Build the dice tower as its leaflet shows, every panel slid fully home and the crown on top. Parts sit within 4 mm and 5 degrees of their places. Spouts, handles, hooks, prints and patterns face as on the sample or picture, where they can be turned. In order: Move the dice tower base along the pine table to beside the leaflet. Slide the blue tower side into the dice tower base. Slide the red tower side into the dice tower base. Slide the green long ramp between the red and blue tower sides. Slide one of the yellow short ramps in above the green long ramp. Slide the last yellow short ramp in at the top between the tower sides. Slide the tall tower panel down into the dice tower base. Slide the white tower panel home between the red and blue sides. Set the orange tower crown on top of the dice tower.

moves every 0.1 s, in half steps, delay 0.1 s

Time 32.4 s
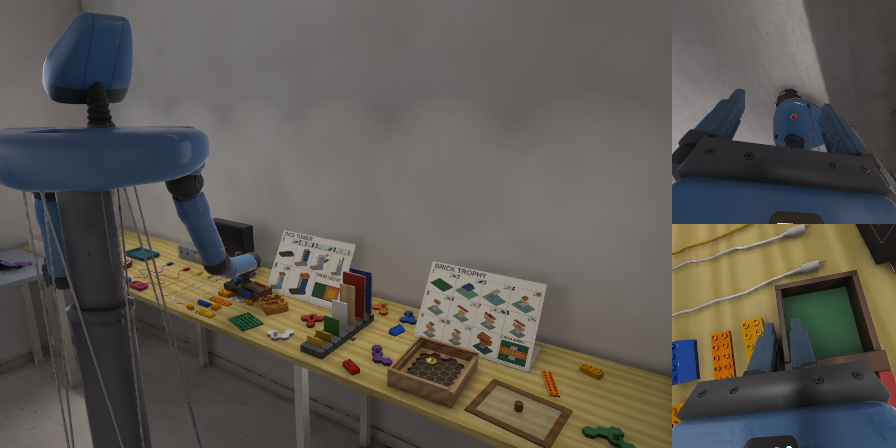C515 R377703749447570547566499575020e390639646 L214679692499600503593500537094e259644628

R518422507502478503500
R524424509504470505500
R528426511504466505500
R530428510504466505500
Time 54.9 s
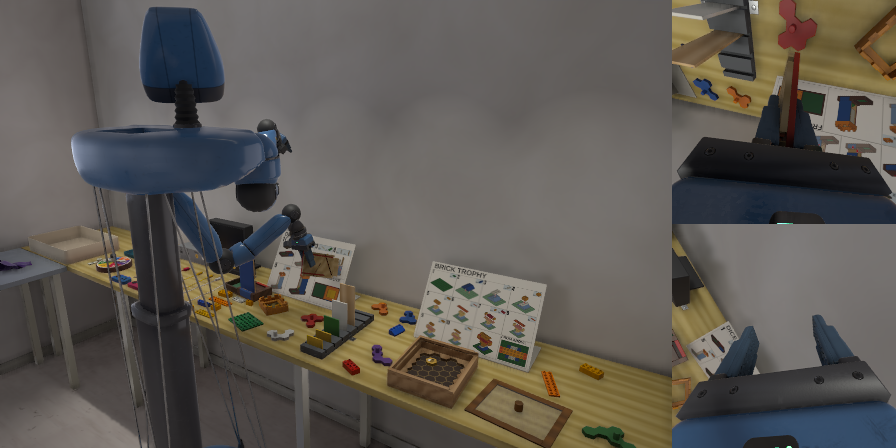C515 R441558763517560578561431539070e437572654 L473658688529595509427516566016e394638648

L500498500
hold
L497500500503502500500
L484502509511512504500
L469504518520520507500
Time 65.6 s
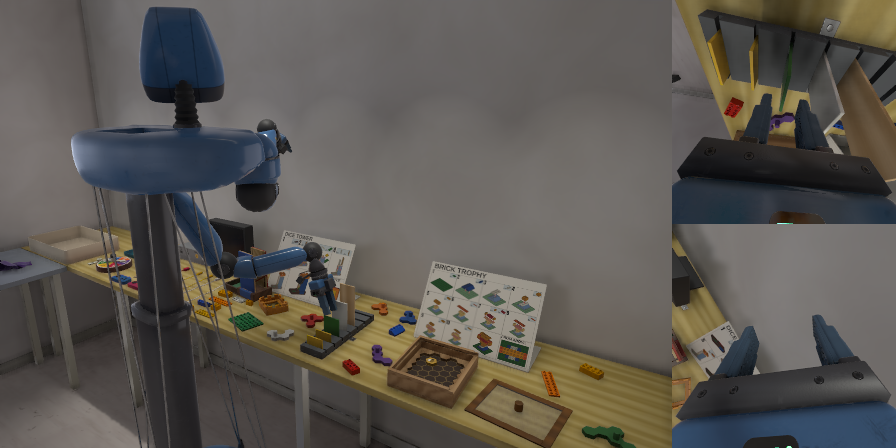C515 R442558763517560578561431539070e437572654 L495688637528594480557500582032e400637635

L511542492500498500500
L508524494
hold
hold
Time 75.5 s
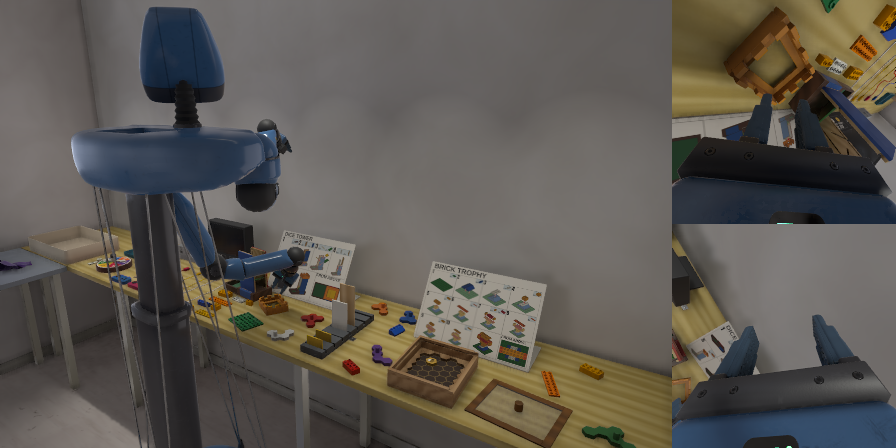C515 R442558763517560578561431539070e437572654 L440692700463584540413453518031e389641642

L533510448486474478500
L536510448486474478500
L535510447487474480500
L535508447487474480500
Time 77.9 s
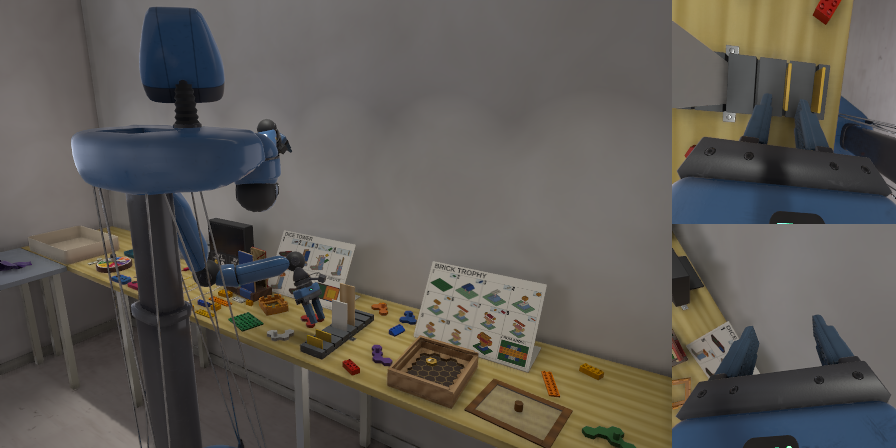C515 R442558763517560578561431539070e437572654 L485692630539587471440500420031e384644632

L509500486
hold
hold
L509518496
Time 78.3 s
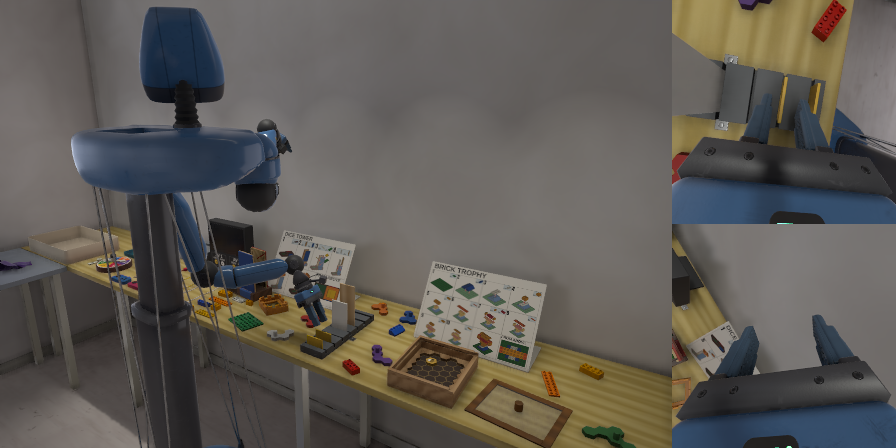C515 R442558763517560578561431539070e437572654 L486692628542586470443499418031e383644632

L519536488500500497500
L521540484
L518538487
L511522492
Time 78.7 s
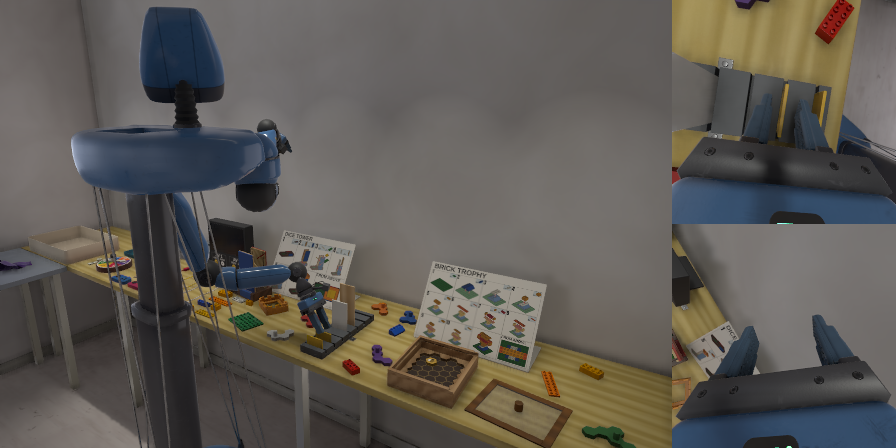C515 R442558763517560578561431539070e437572654 L490700625543585470443500418031e386643632

hold
hold
L498500501500500500468
hold
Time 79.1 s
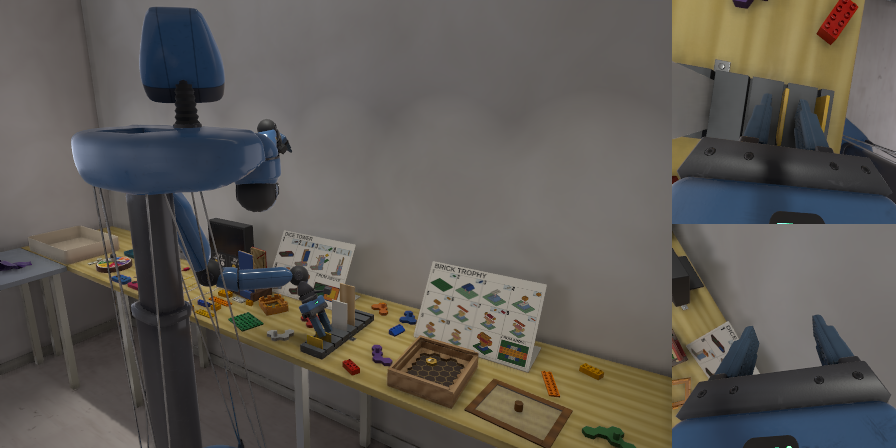C515 R441558763517560578561431539070e437572654 L491701625543585470443500418030e387643632

hold
hold
hold
hold
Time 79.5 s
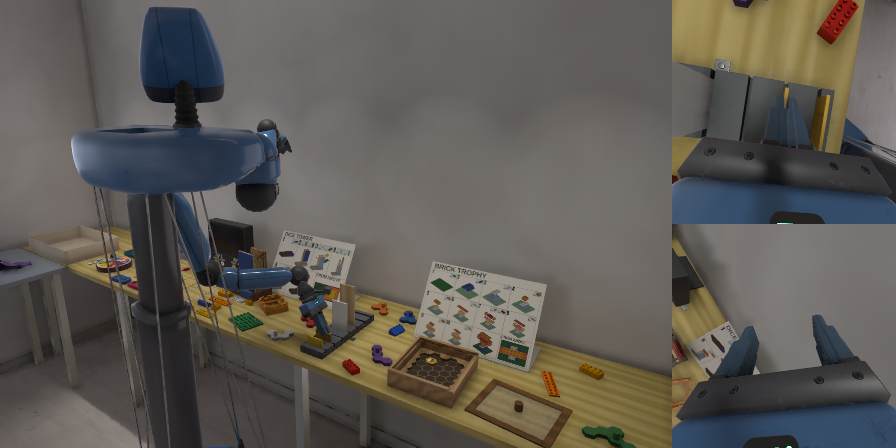C515 R442558763517560578561431539070e437572654 L491701625543585470443500418003e387643632

hold
hold
L500486500
L498470501500498500500
L491454514497496500500
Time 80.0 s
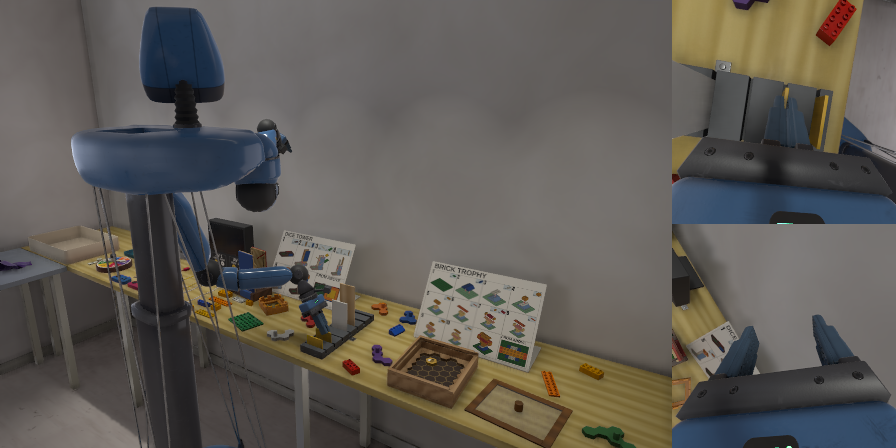C515 R442558763517560578561431539070e437572654 L490698625543585470443500418003e386643632

L481444529494492499500
L467442549490484497500
L456446568485478496500
L450448577483478498500
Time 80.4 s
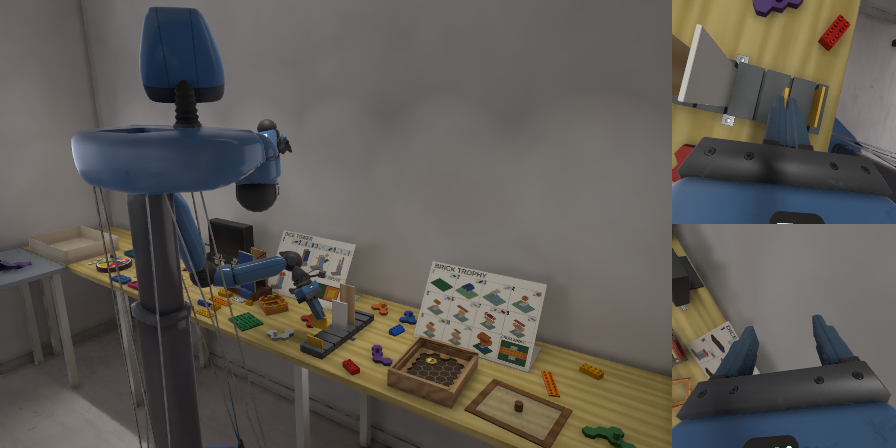C515 R442557763517560579561431539070e437572654 L484686635548582469453495412003e379645633

L450452580485478496500
L448456581485476496500
L448458581485476496500
L448458581485476496500
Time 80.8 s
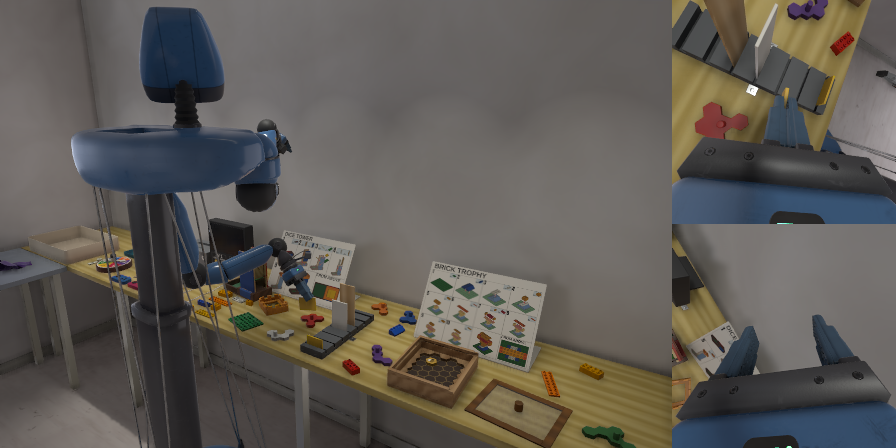C515 R442558763517560579561431539070e437572654 L471674655557576469471484406003e371647634

L447460582485476496500
L445462583485478496500
L445462583484478495500
L445464583485476494500
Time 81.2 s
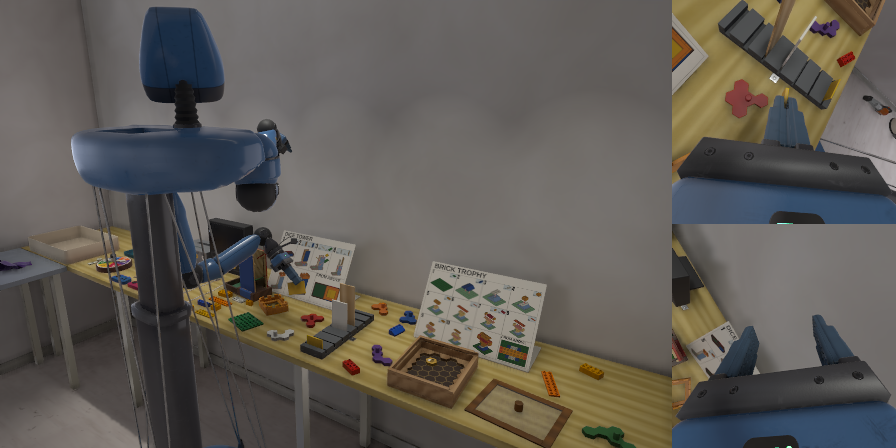C515 R442558763517560578561431539070e437572654 L459665674565570471487473405003e367647636

L443464585486476495500
L442464583485478496500
L444466582485478496500
L443466585486478495500
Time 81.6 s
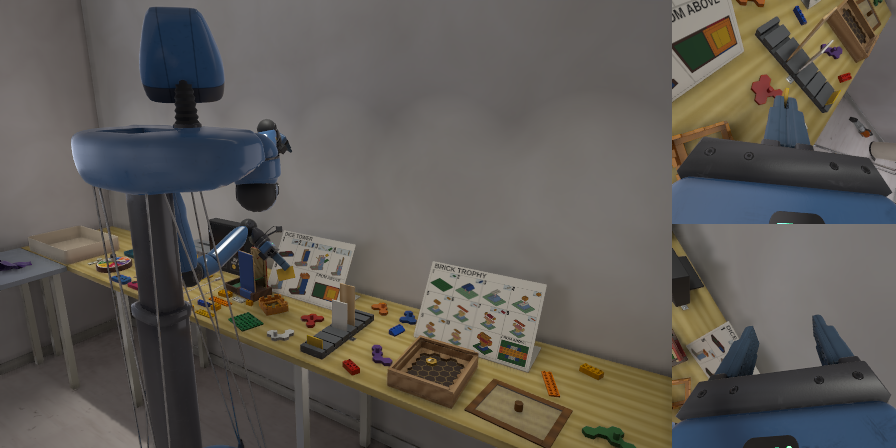C515 R442558763517560579561431539070e437572654 L446658692572565475502462407003e366647641

L442466586486478495500
L441466584485478494500
L441468581484478495500
L441468581484478495500
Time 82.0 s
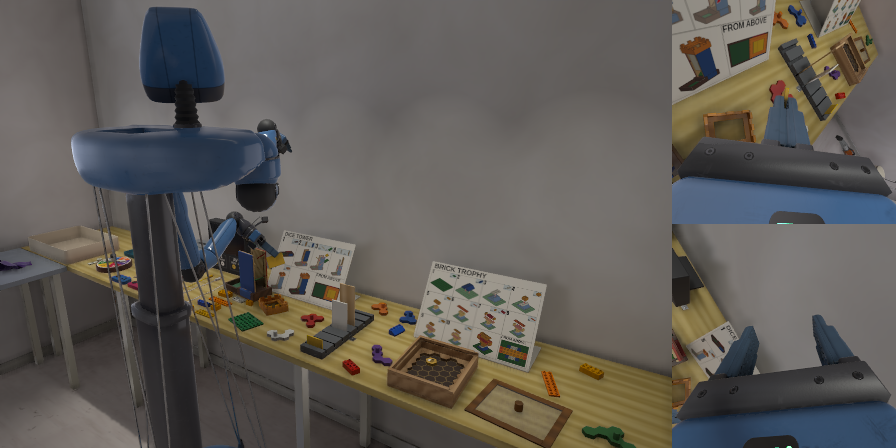C515 R442558763517560578561431539070e437572654 L433650711579558480515451414003e365645649

L439468583485478494500
L439470583485478494500
L439472583484476495500
L437474582484478495500
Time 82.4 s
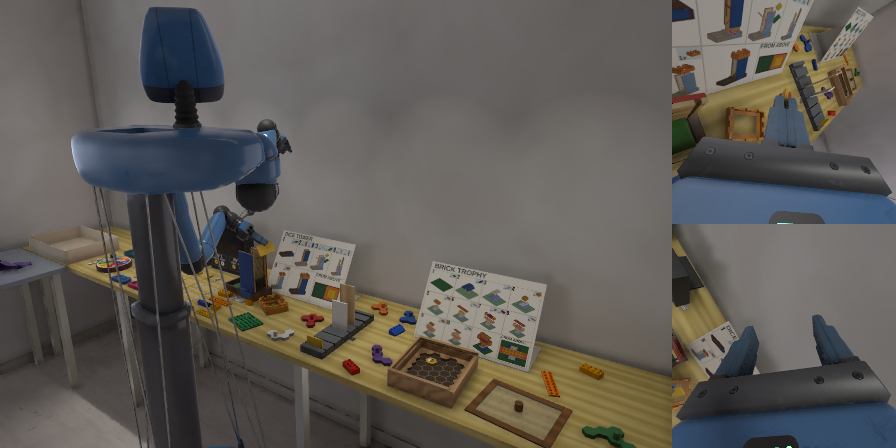C515 R442558763517560578561431539070e437572654 L421644727584553487525441423003e362642661

L434476582484478495500
L434480582482478493500
L433486580481478494500
L430496577479480496500
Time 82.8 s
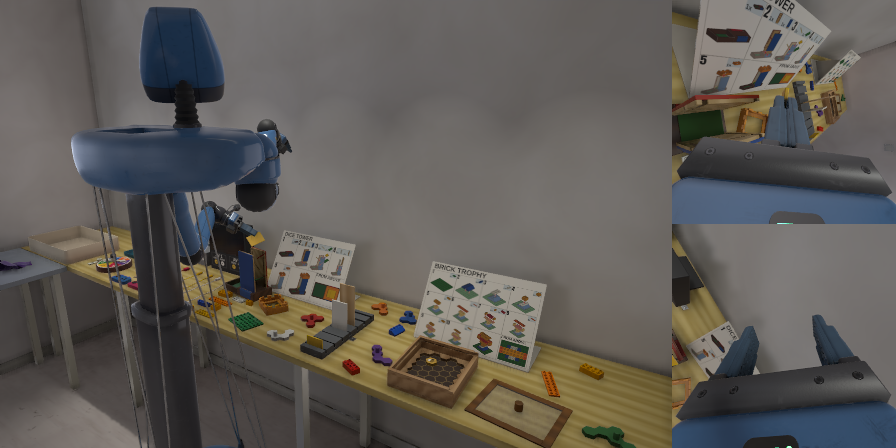C515 R442558763517560578561431539070e437572654 L404640747588547494534429439003e357636673

L429508575478482497500
L430530567477486500500
L437552552477490502500
L455578531480494503500
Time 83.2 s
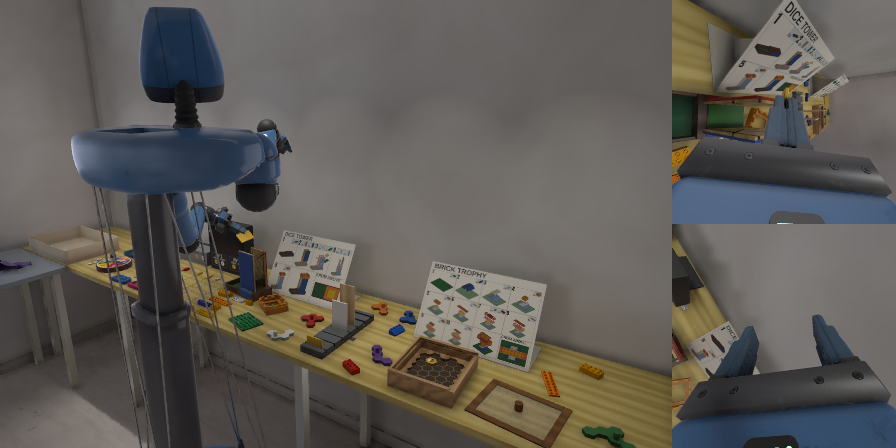C515 R441558763517560578561431539070e437572654 L391647760589545494538420454003e350628684

L477594510484496502500
L494594495487498502500
L503582490490498503500
L502548493
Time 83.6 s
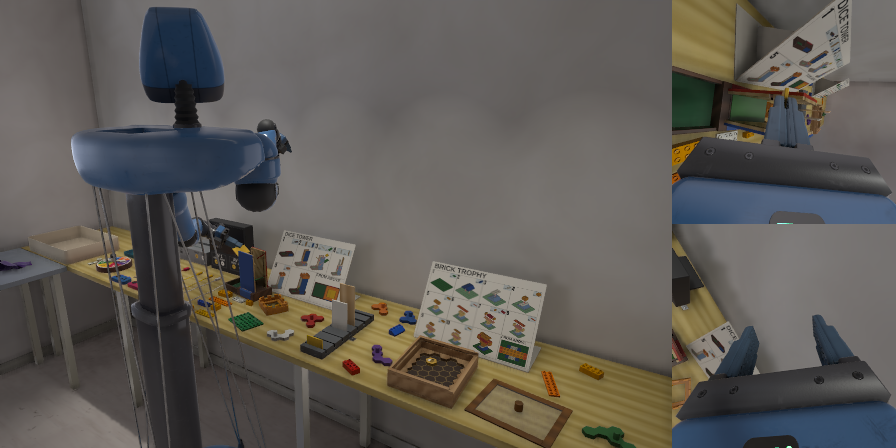C515 R442558763517560578561431539070e437572654 L388668760589545491539415465003e348624688

L502514496498500501500
L500500500
hold
hold
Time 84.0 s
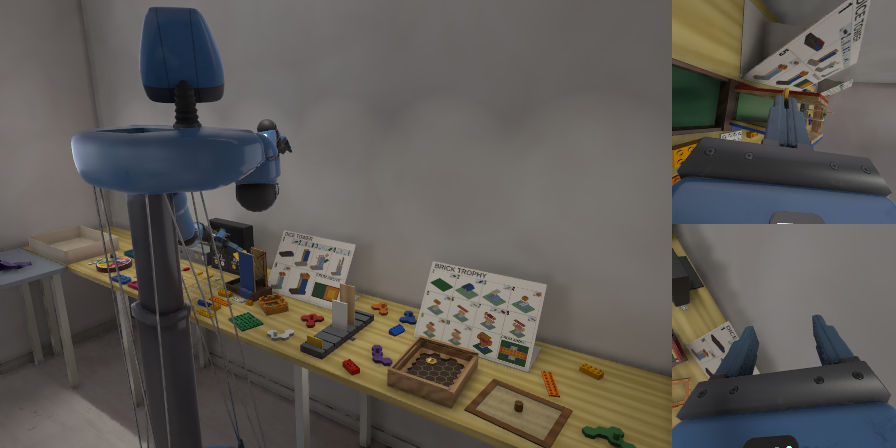C515 R441558763517560578561431539070e437572654 L388668760589545491540415465003e348624688

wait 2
L507502492
L512506489
L513508488
L512506489
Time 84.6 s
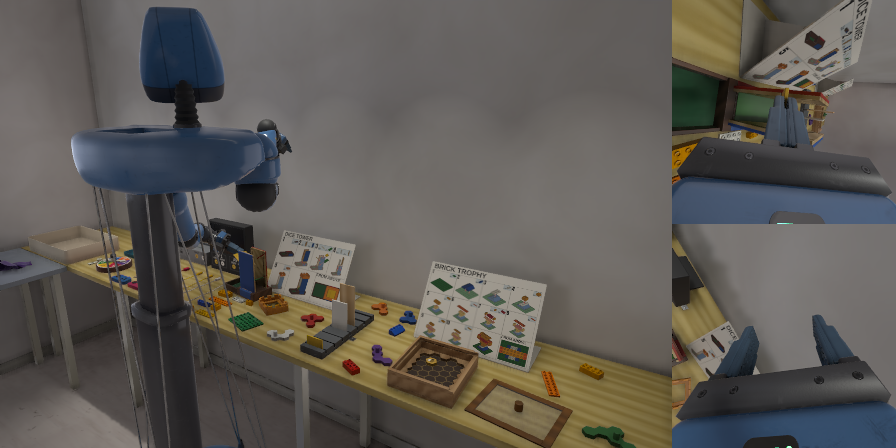C515 R441558763517560578561431539070e437572654 L390669759589545491540415465003e350626686

L510506490
L512508489
L512508489
L512506489
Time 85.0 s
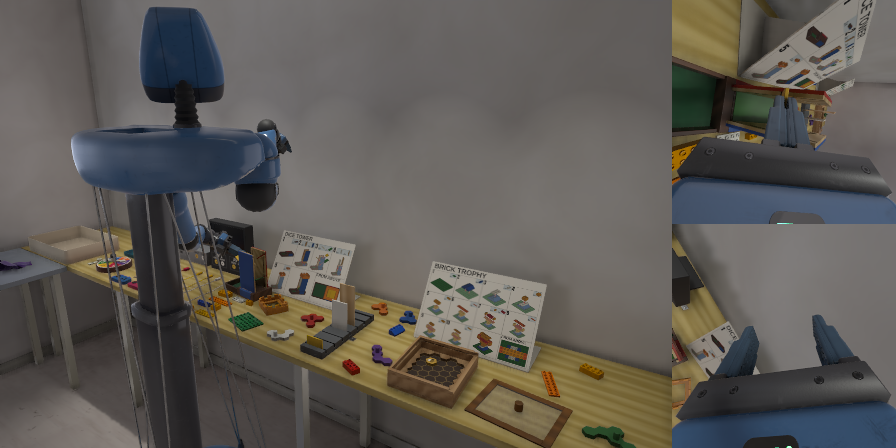C515 R441558763517560578561431539070e437572654 L392671757589545491540415465003e351628684

L507504492
hold
hold
L502498499
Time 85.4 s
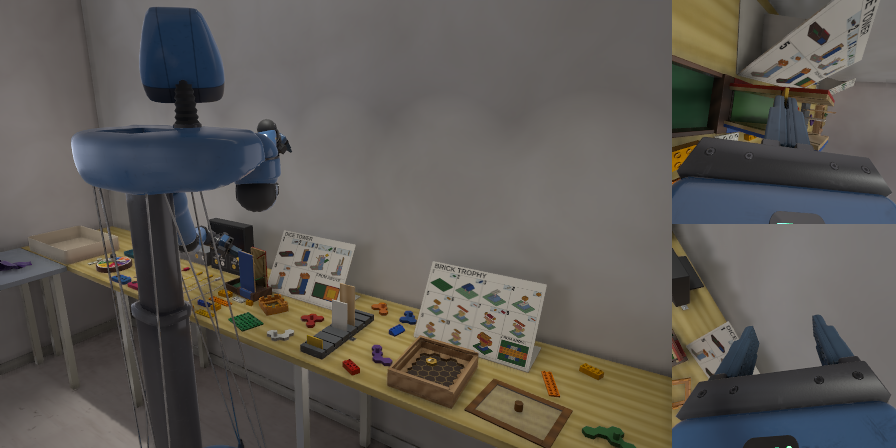C515 R441558763517560578561431539070e437572654 L393672756589546491540415465003e351629683

L502500499
L506504495
L510512490500500503500
L518518484
L526522478
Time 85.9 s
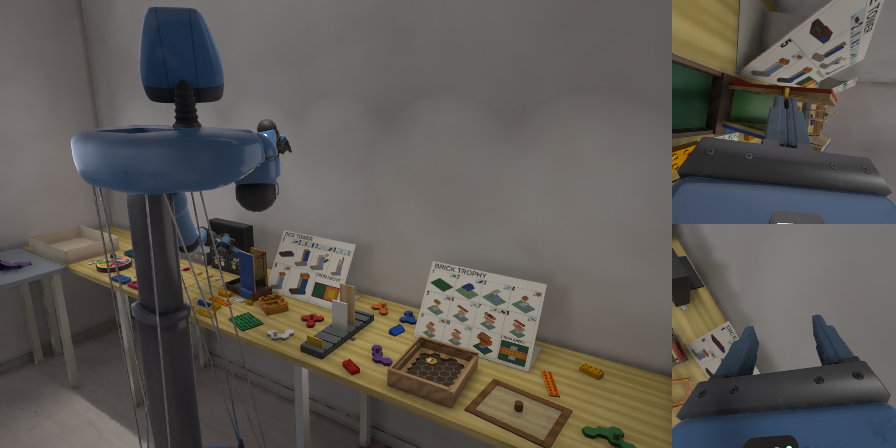C515 R441557763517560578561431539070e437572654 L395674754588546491540416465003e352630682

L528526474
L526524475
L521522482
L516518488
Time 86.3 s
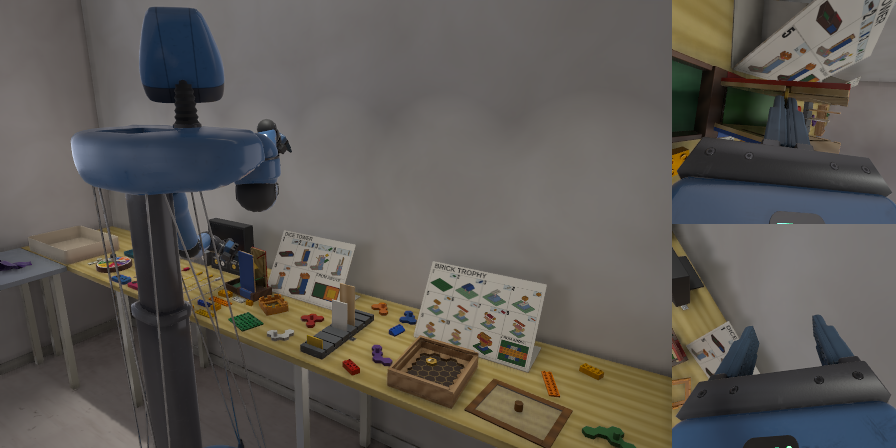C515 R441557762517560578561431539070e437572654 L401679749588546491540416465003e354633677

hold
hold
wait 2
L503504498
L502502499500500500511
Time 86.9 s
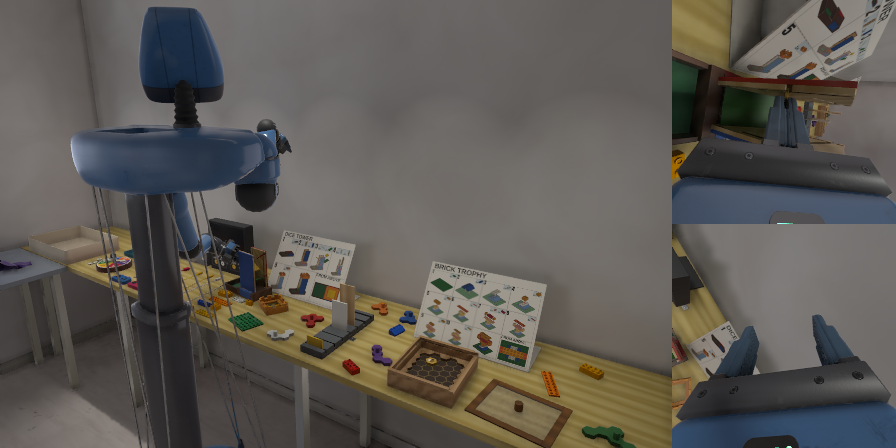C515 R441557762517560579561431539070e437572654 L401679749588546491540415465003e355634676

L502500499
hold
hold
hold
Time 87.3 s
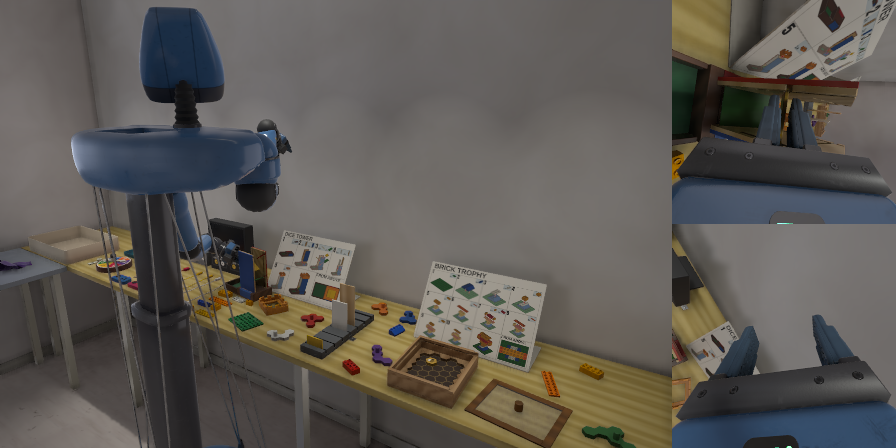C515 R442558763517560578561431539070e437572654 L401679749588546491540415465014e355634676

hold
hold
hold
L487490510
L476480521
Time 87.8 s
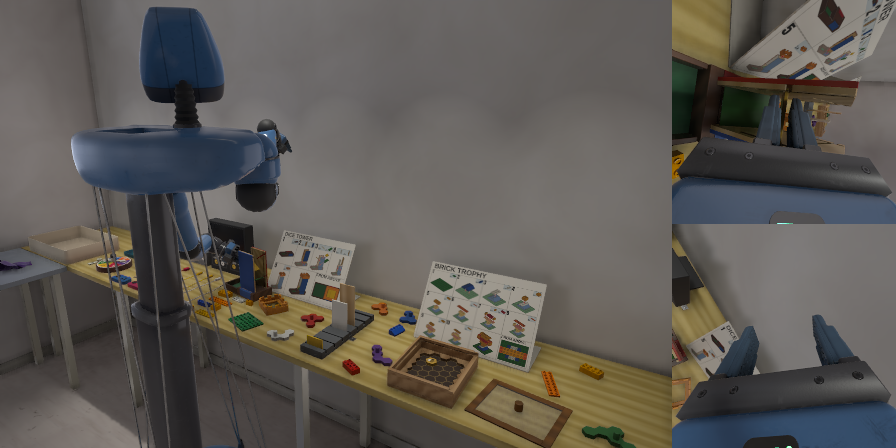C515 R442558763517560578561431539070e437572654 L400678749588546491540415465014e354633677

L464468532
L456460535501500502518
L460444527510504503500
L471428511518508504500
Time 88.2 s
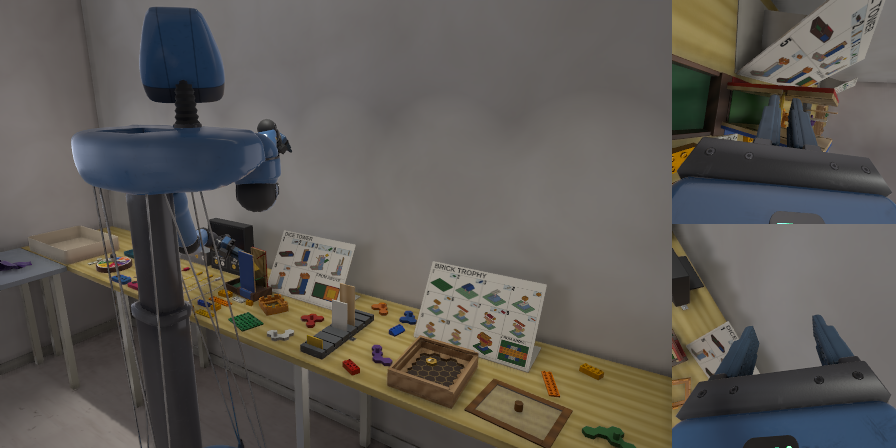C515 R441558763517560578561431539070e437572654 L393671756588546491541416463014e351629683

L500420487524510505500
L528424464528512504500
L545436444530514503500
L553450431530514500500
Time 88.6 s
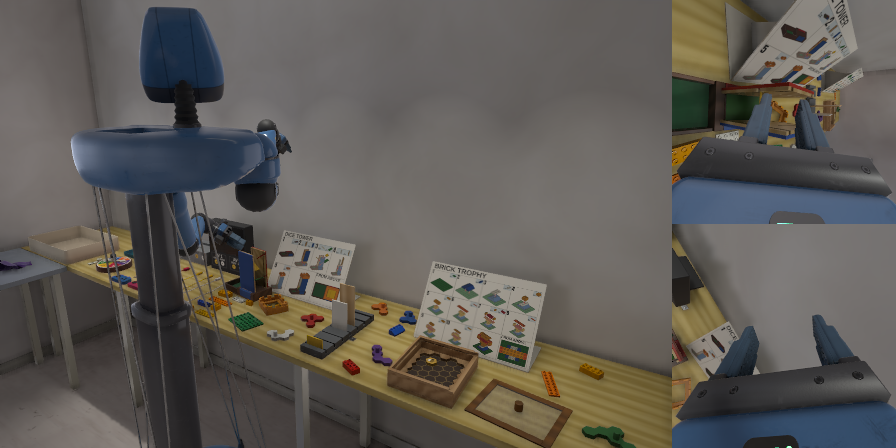C515 R441558763517560578561431539070e437572654 L394655752586551494540427445032e353635675

L553466421526512498500
L548480414523512498500
L546490408522516499500
L544500405518518501500
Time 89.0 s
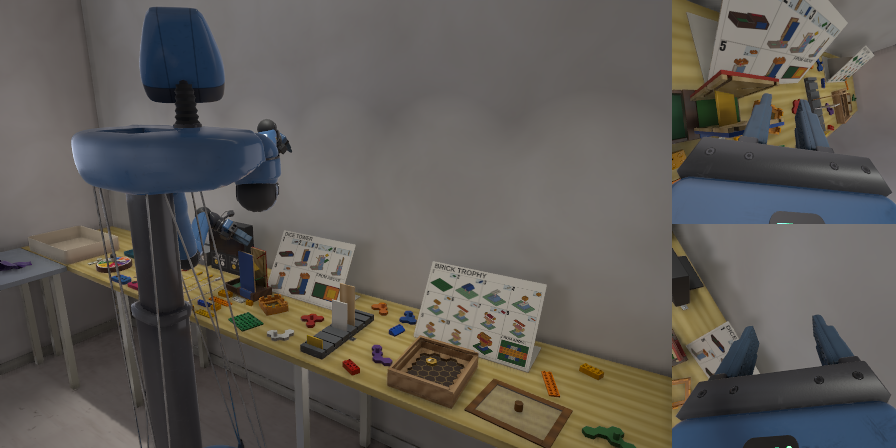C515 R442558763517560578561431539070e437572654 L405648734585552496534440428032e358643658

L544514408517520502500
L542528412517522502500
L541542417514524505500
L540554423512526506500
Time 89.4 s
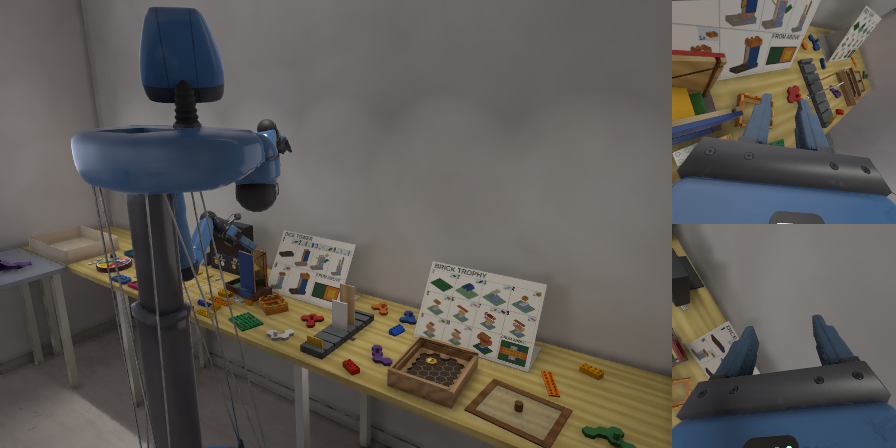C515 R442557763517560578561431539070e437572654 L414652714583555491523451416032e360646643

L540562430510526507500
L542568436510526510500
L544574445510524510500
L546576451510524510500
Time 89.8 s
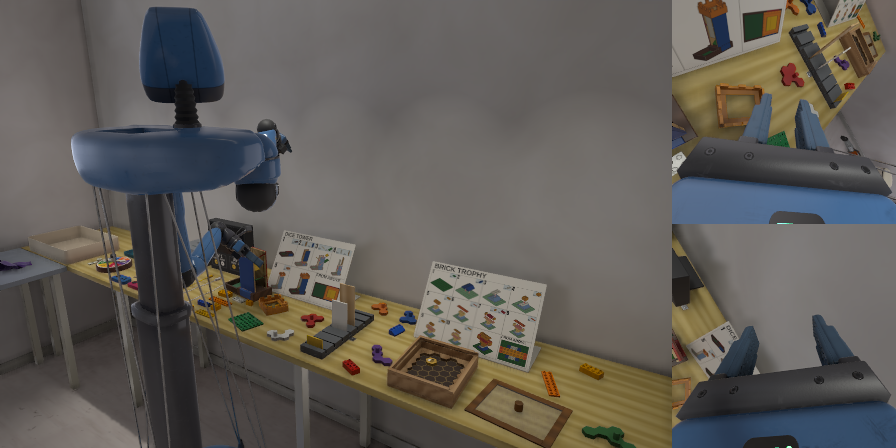C515 R441558763517560578561431539070e437572654 L425669698575563479507460409032e360648635

L545578457511522512500
L545576459513520510500
L535562467512516509500
L525542476509510506500
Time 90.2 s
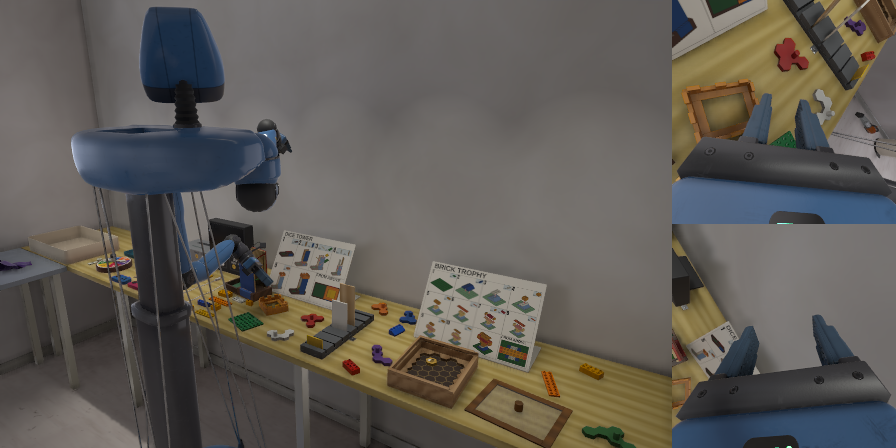C515 R442558763517560578561431539070e437572654 L434685689566571473495469405032e361648633

L512520489
L502506496501500502500
hold
hold
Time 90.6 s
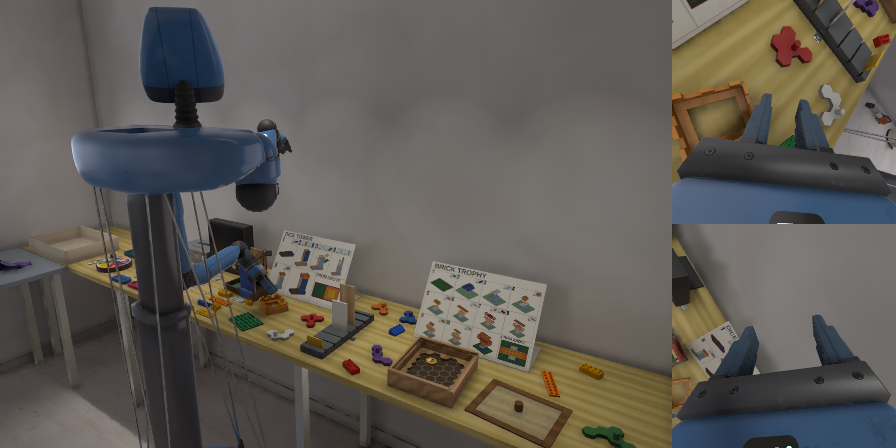C515 R441558763517560578561431539070e437572654 L436688687564572474494470405032e361648632

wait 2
B499498500
B496491502
B491482504
B487473506
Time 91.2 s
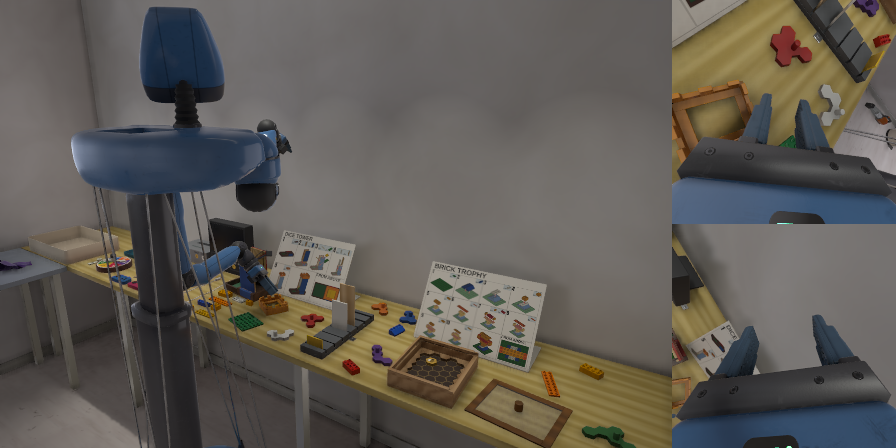C515 R441558762517560578561431539070e439572651 L436688686564572474495470405032e362648628

B484465507
B481459508
B478455508
B477453509
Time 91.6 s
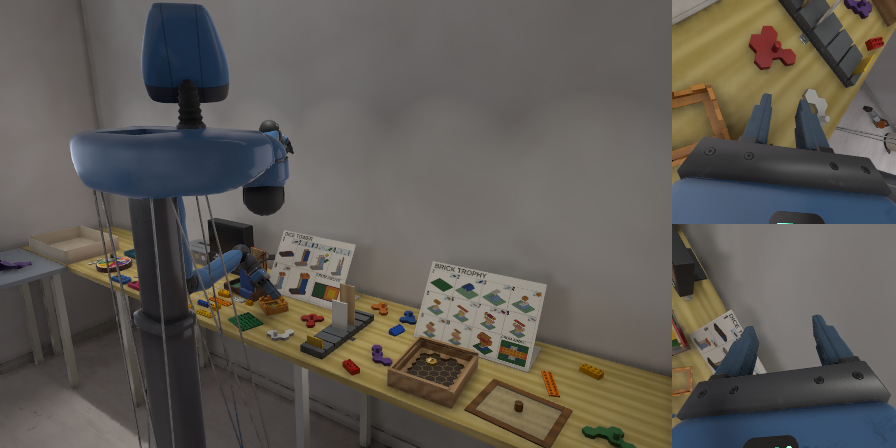C515 R448557743515560579560431541070e447572635 L444688668565572476497470405032e371648611

B478453510
B479454510
B481458509
B483463507
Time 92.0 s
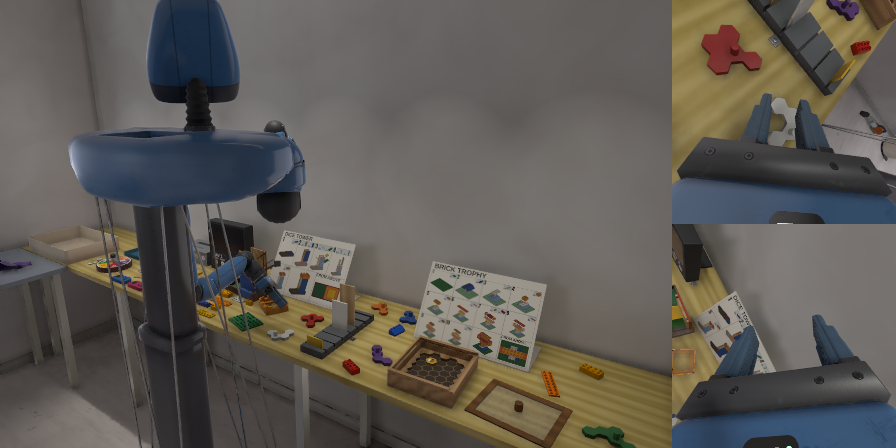C515 R453557727513559579559431542070e456572617 L452688652566572478500471404032e381648591

B485470506
B489478505
B494487503
B498495501
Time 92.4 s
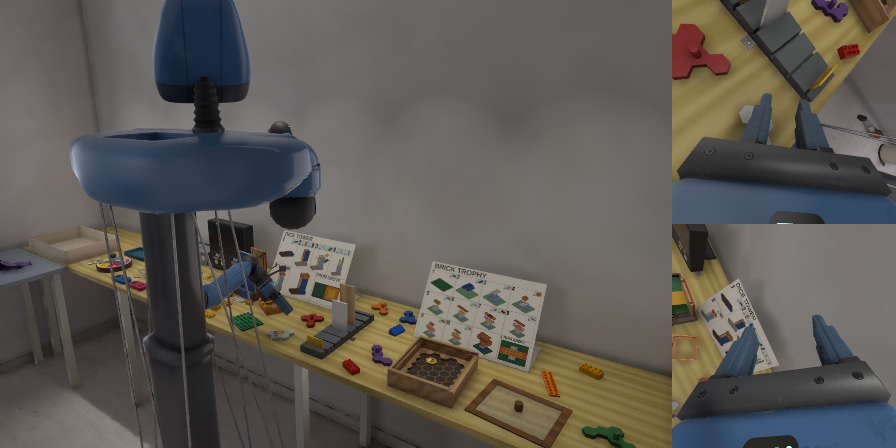C515 R458557715511559580558431543070e461572608 L458688640566572479502471404032e386648580

hold
hold
hold
hold
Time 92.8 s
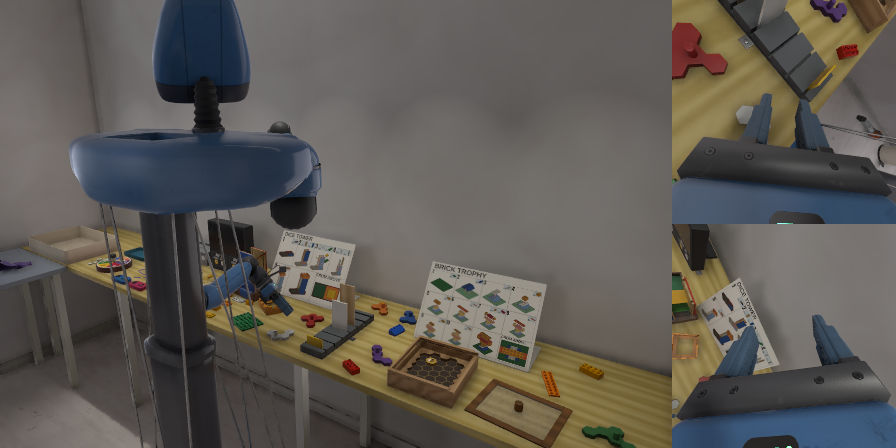C515 R457558717511560579558431543070e461572608 L457688642566572479502470405032e386648581

hold
hold
hold
hold
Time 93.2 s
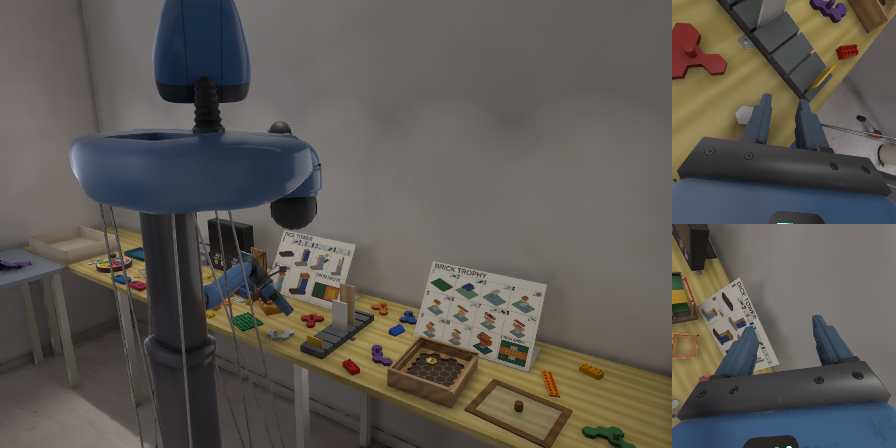C515 R458557716511559580558431543070e461572608 L457688641566572479501471404032e386648580

L500500500500502500500
L510502490504508502500
L520502477508516501500
L529504466512524503500
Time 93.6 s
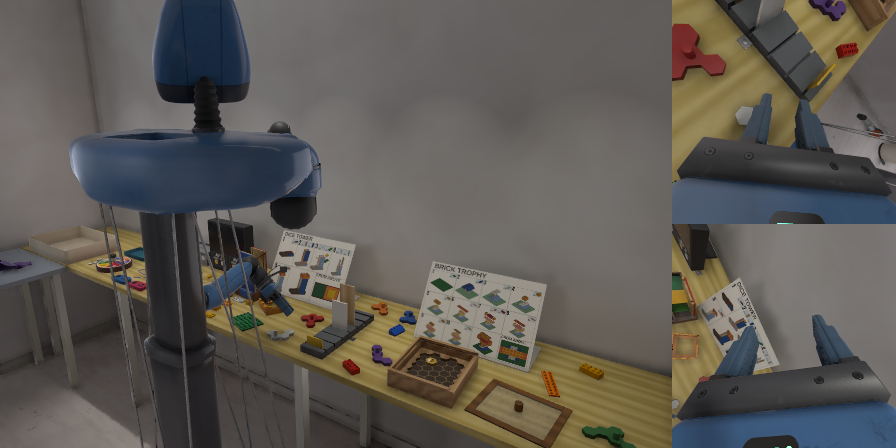C515 R457558717511560579558431543070e461572608 L459688640564573477497472404032e387648581

L536506461516530505500
L539506459518532504500
L539508459517532502500
L536508458517532502500
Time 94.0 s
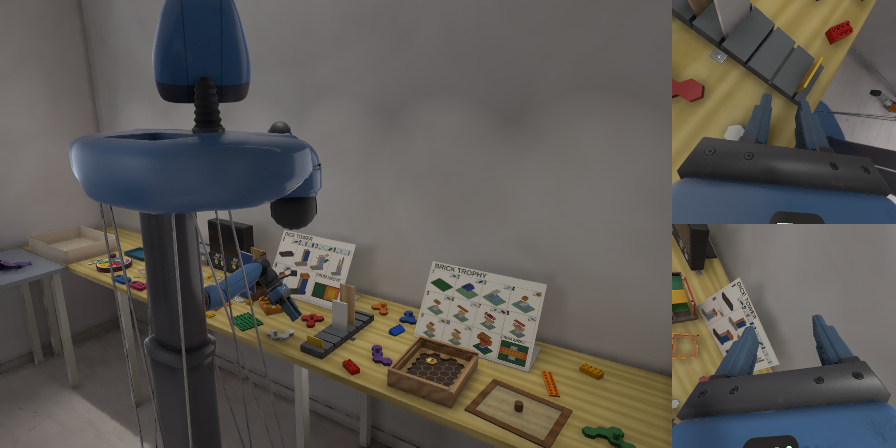C515 R457558716511560580558431543070e461572608 L467690631557578473476484404032e388648581

L536506458516532505500
L538506457516534505500
L537506460517532502500
L529506469514526502500
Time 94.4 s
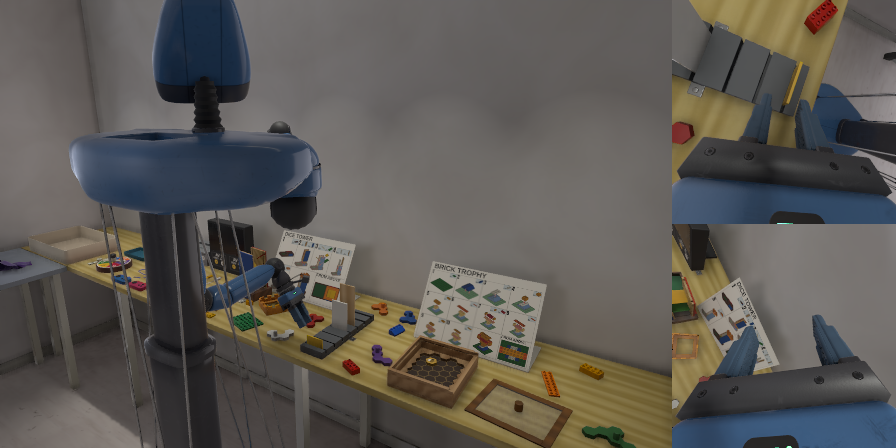C515 R457558716511560580558431543070e461572608 L475691622547583470453495412032e392647583

L520504477510518503500
L510500487
L502500496500502500500
L500500500
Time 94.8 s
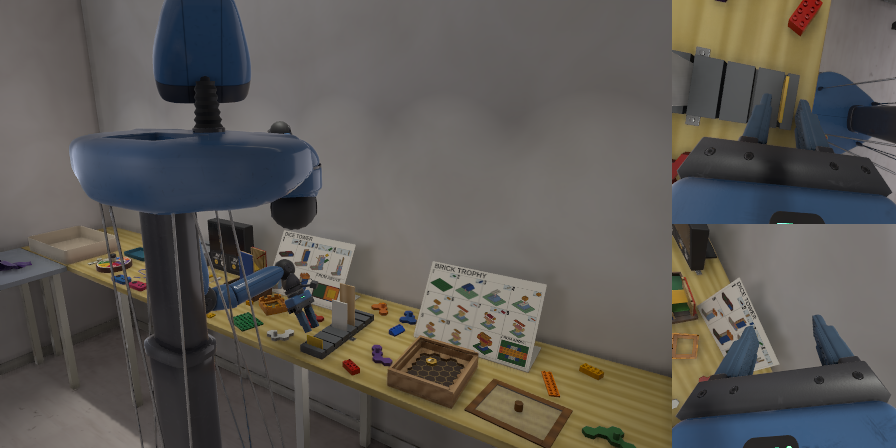C515 R457558716511560580558431543070e461572608 L479692617542586471444499417032e393647583

hold
L502502499
L508516494
L516532488502502499500
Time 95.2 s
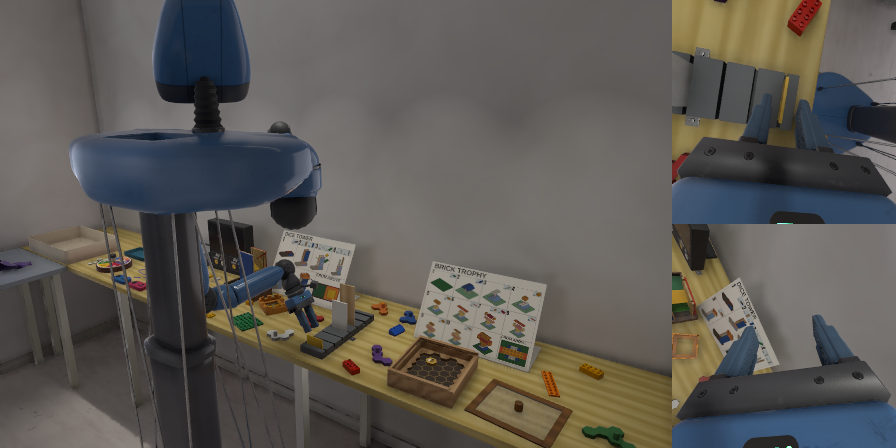C515 R457558716511560580558431543070e461572608 L480694617542586470444499417032e394647583

L521538484
L518536484
L510522490
hold
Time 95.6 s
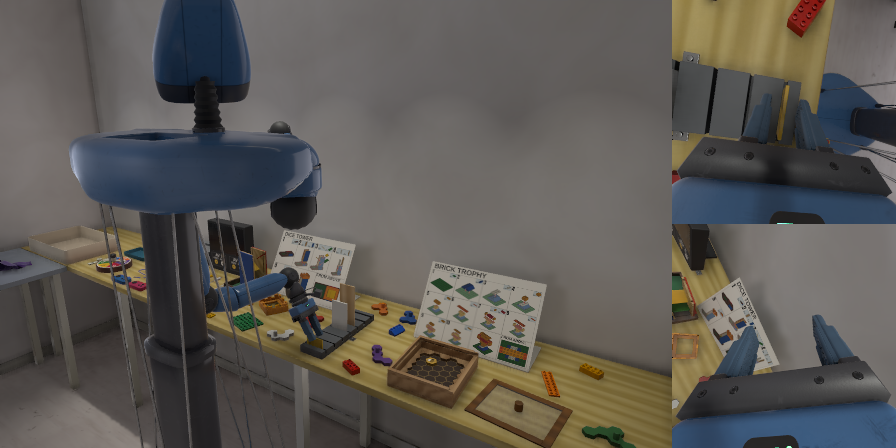C515 R457558716511560580558431543070e461572608 L483701614542586470443500418032e395647584

hold
L500498500500500500468
hold
hold
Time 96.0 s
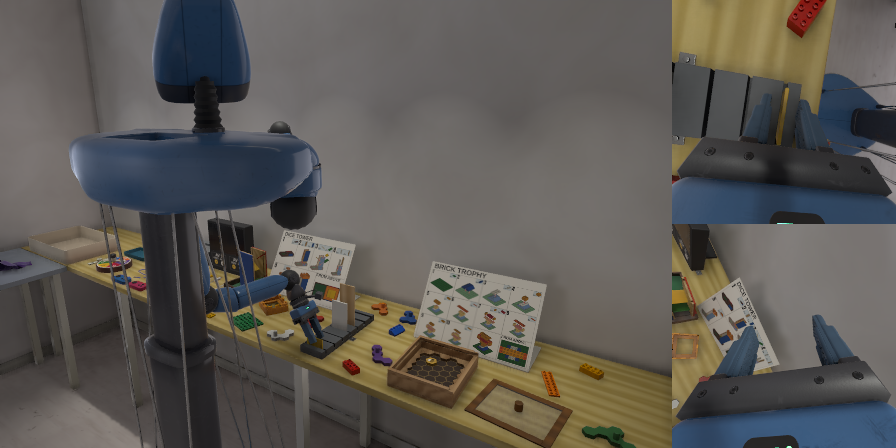C515 R457558716511560580558431543070e461572608 L483701614542586470443500418017e395647584

hold
hold
hold
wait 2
L500486500
